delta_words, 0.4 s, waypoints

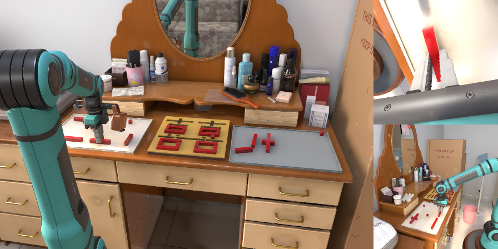R -361 668 1125, 0 100 0, 18 0 98, 13. Camera 696, -1 48 88, 100 2 0

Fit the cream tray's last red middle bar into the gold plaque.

R right 24 up 38 away 5 tipaway 0 close 13
